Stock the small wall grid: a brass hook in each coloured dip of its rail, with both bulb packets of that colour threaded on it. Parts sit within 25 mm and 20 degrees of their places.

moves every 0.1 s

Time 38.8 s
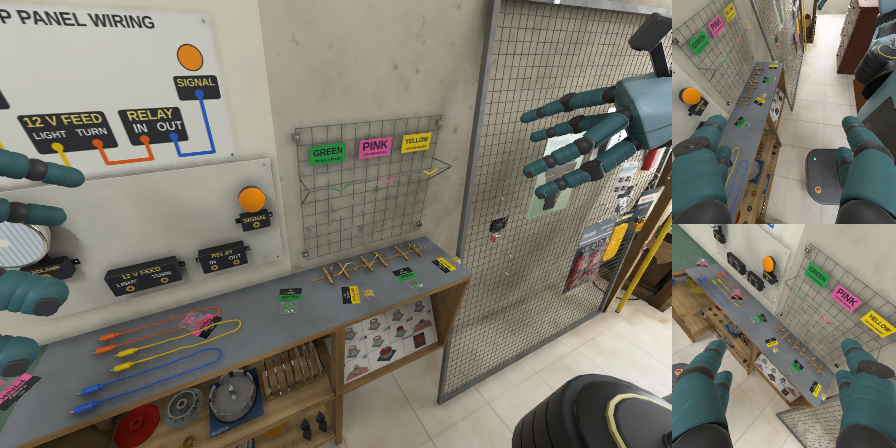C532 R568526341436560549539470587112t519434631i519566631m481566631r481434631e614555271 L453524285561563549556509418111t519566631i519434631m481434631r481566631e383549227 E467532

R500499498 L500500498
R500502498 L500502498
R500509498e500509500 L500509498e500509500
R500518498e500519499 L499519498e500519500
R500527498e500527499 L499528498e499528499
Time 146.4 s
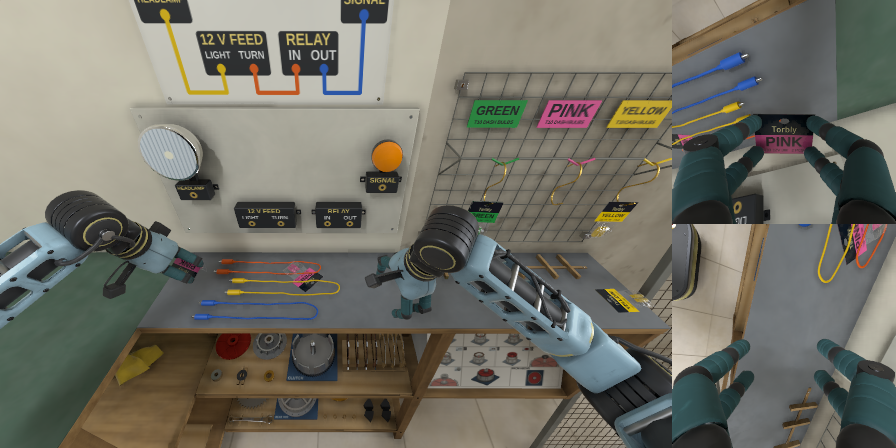C537 R530607338490593536470463588066t519459631i519541631m481541631r481459631e593591283 L416603350505589545407488534044t519530631i519470631m481470631r481530631e378574260 E500537

L547486488509559528500
L547487488510558529500
L547487488510557530500
L547487488511557531500
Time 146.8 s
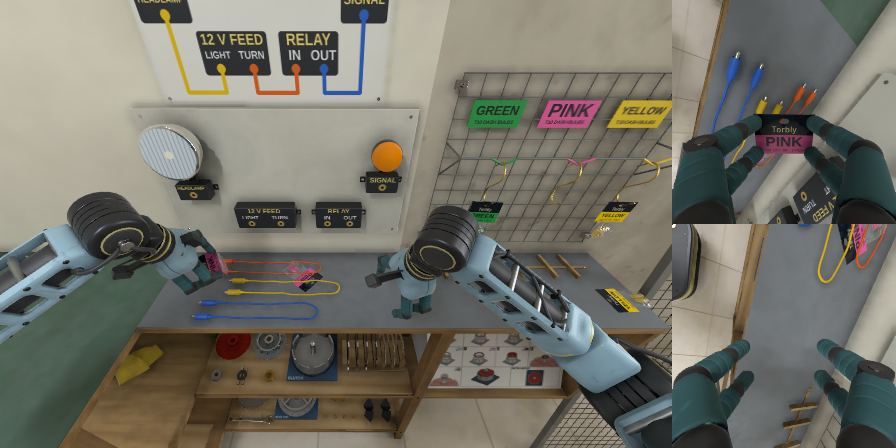C537 R530607338490593536470463588066t519459631i519541631m481541631r481459631e593591283 L433598346509586551462456581044t519530631i519470631m481470631r481530631e380575264 E500537

L547488488511557531500
L547488488511556532500
L547488488512556532500
L547488488512555533500
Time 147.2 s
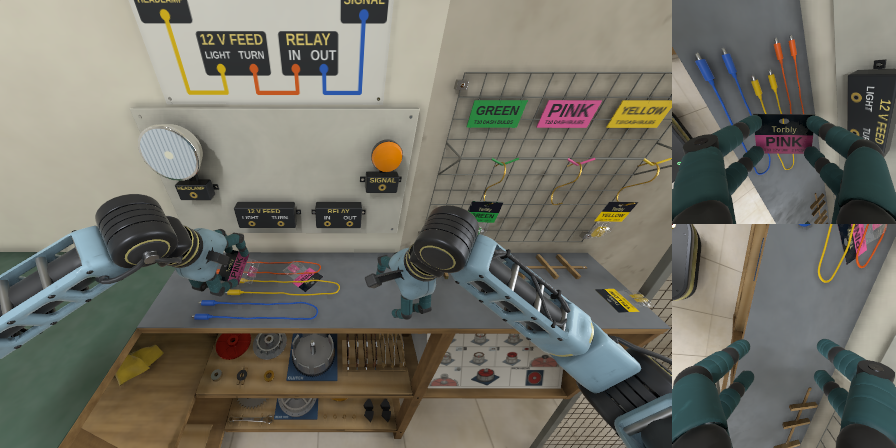C537 R530607338490593536470463588066t519459631i519541631m481541631r481459631e593591283 L448594343512583555533445577044t519530631i519470631m481470631r481530631e384575270 E500537

L547488488512554533500
L544488489512551532500
L540489490512547530500
L533491492510539525500
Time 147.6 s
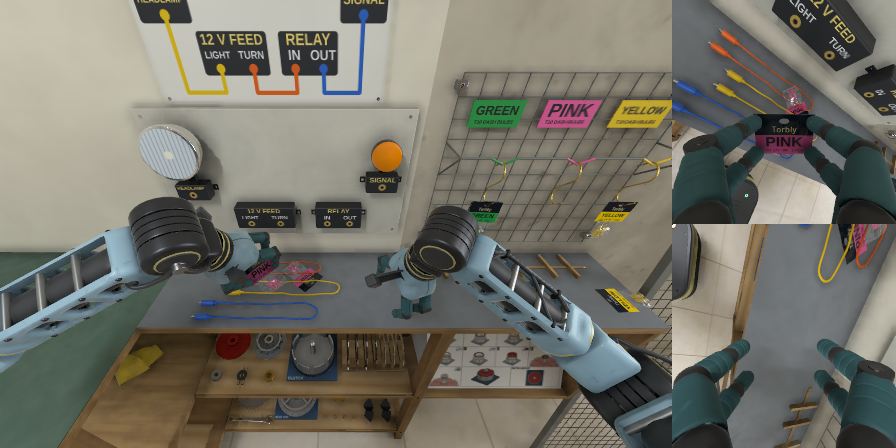C537 R530607338490593536470463588066t519459631i519541631m481541631r481459631e593591283 L462591340515580558584459535044t519530631i519470631m481470631r481530631e389574278 E500537

R500499499 L526493493508530520500
L516496495505519512500
hold
hold
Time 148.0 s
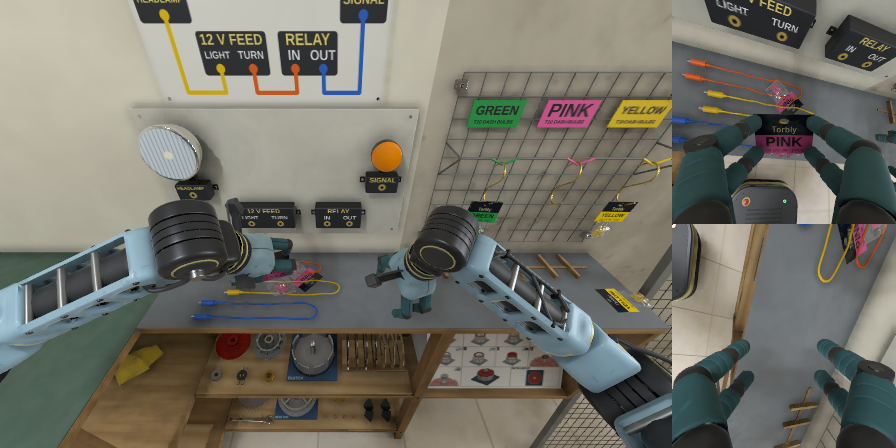C537 R530607338490593536470463588066t519459631i519541631m481541631r481459631e593591283 L468589338516579559596474508044t519530631i519470631m481470631r481530631e392573282 E500537

hold
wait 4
L499500499
hold
hold
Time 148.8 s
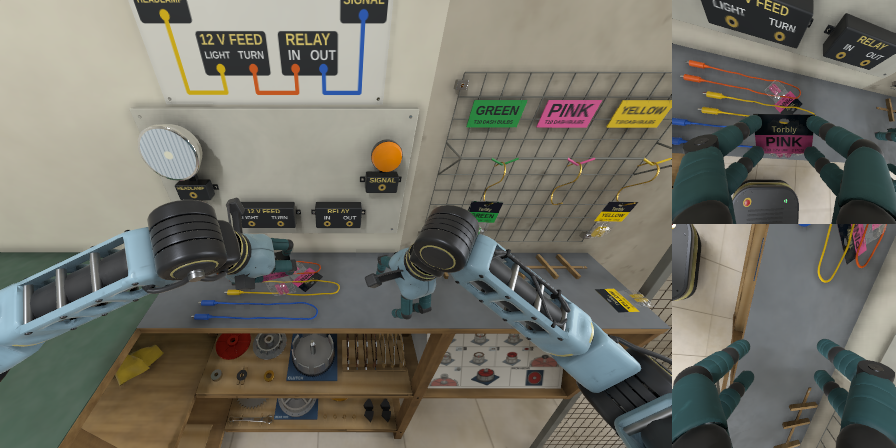C537 R530607338490593536470463588066t519459631i519541631m481541631r481459631e593591283 L468589338517579559596474507044t519530631i519470631m481470631r481530631e392573282 E500537

hold
hold
B501495499
B502487496
B502478493
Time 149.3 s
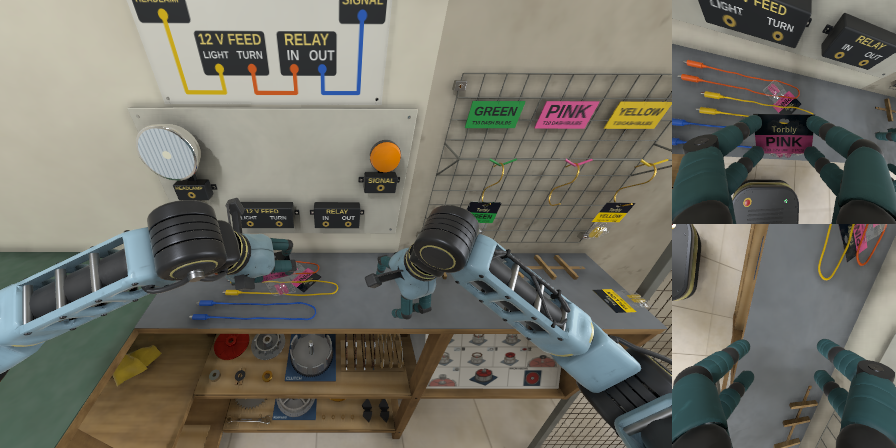C537 R530607338491593536470463588066t519459631i519541631m481541631r481459631e594591283 L469589338517579559596474507044t519530631i519470631m481470631r481530631e393573282 E500537

L505499499500500501500 B503469490
B505460488
B506453486
B506446484
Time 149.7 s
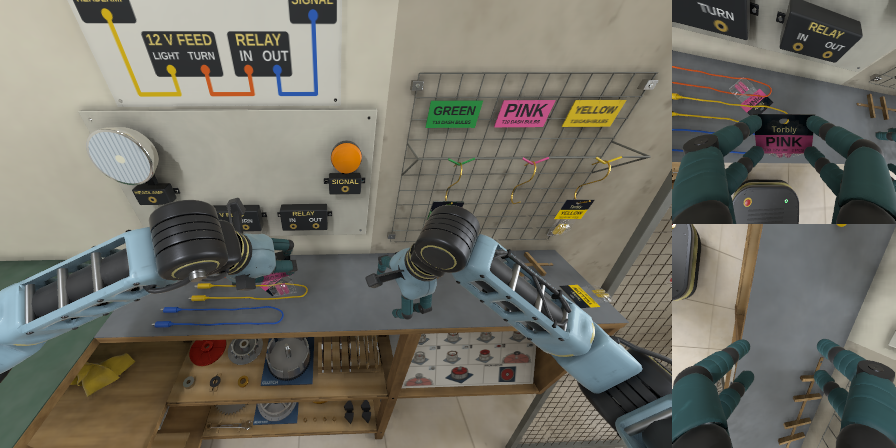C537 R530607338490593536470463588066t519459631i519541631m481541631r481459631e594591283 L469589338517579559596474507044t519530631i519470631m481470631r481530631e393573282 E500537

B506441482
B507436481
B507432480
B507430479
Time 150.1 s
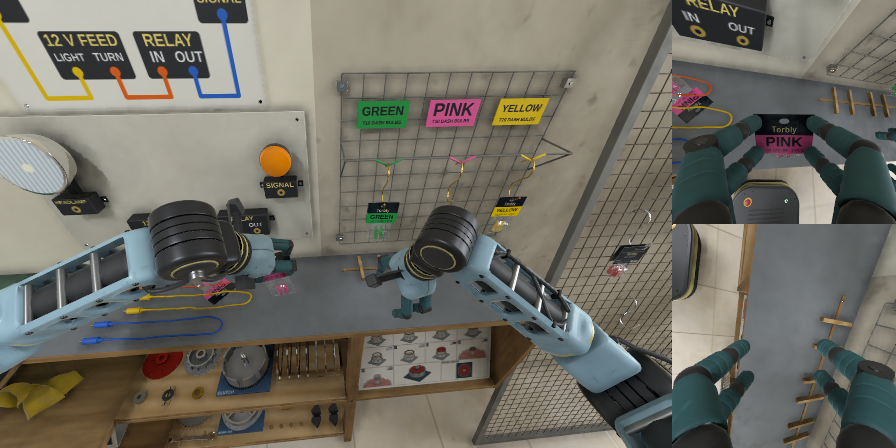C537 R530607338490593536470463588066t519459631i519541631m481541631r481459631e593591283 L469589338517579559596474507044t519530631i519470631m481470631r481530631e392573282 E500537

B507429478
B508429478
B508431479
B507434480
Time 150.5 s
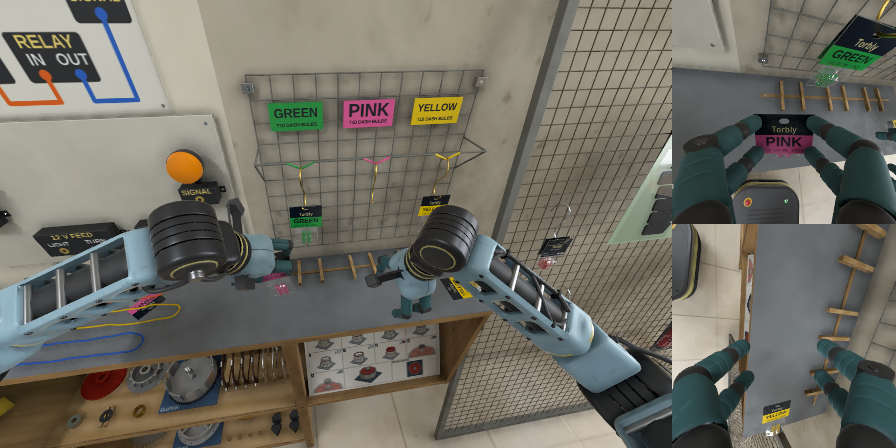C537 R529607338490593536470463588066t519459631i519541631m481541631r481459631e593591283 L468589338516579559596475507044t519530631i519470631m481470631r481530631e392573282 E500537

B507438482
B506443483
B506449485
B505456487
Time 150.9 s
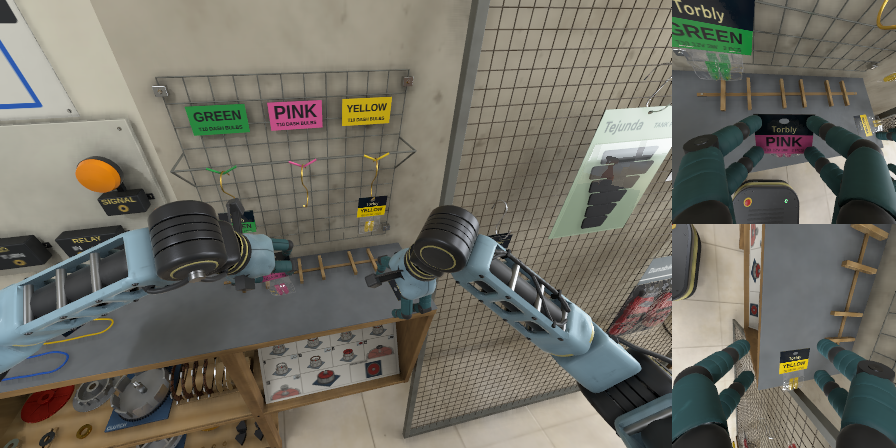C537 R529607338490593536470463588066t519459631i519541631m481541631r481459631e592591283 L468589338516579559596475507044t519530631i519470631m481470631r481530631e391573282 E500537

B504464489
B503472491
B502482494
B501491497
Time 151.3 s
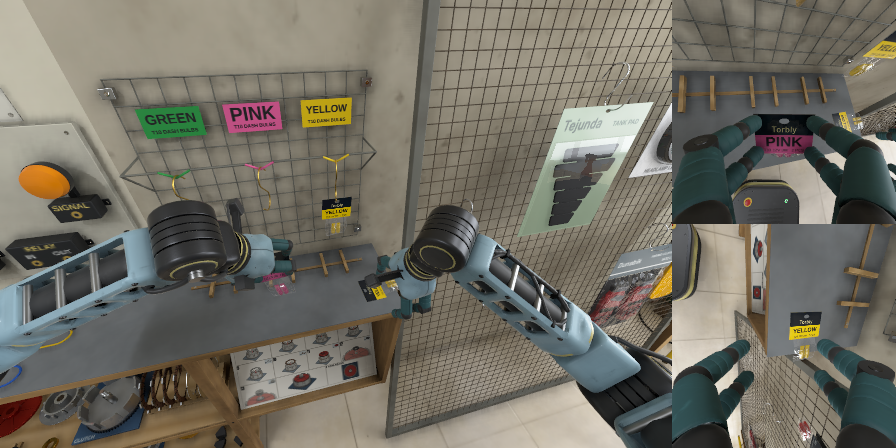C537 R529607338490593536470463588066t519459631i519541631m481541631r481459631e592591283 L468589338516579559596475507044t519530631i519470631m481470631r481530631e391573282 E500537

hold
hold
hold
hold
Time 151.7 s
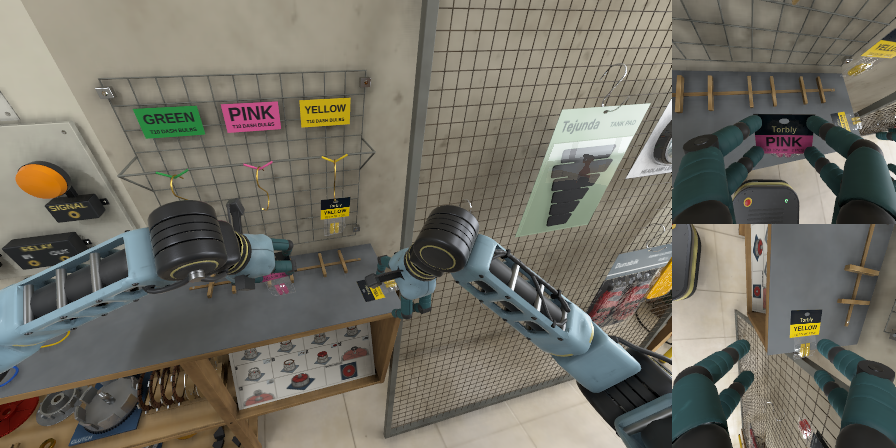C537 R530607338490593536470463588066t519459631i519541631m481541631r481459631e593591283 L469589338517579559596474507044t519530631i519470631m481470631r481530631e392573282 E500537

hold
hold
hold
L499494498503499503500
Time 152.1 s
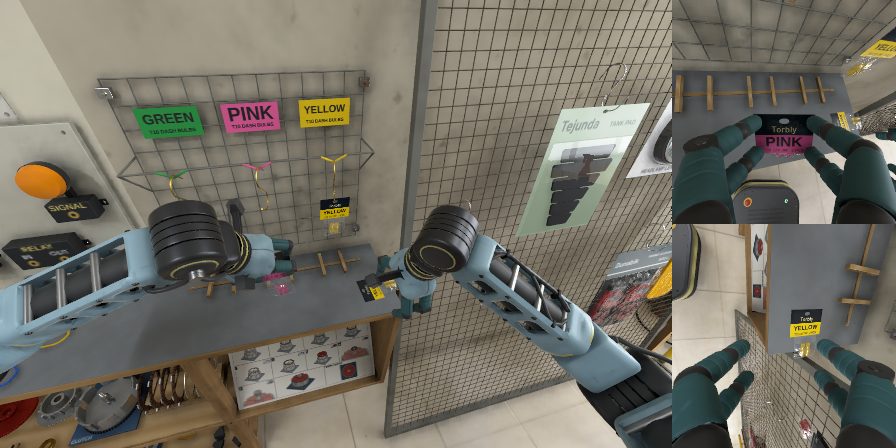C537 R530607338490593536470463588066t519459631i519541631m481541631r481459631e593591283 L468589338517579559596474507044t519530631i519470631m481470631r481530631e392573282 E500537

L499487497507497506500
L499476495512495512500
L498467495517493516500
L496459500520492519500e516470521
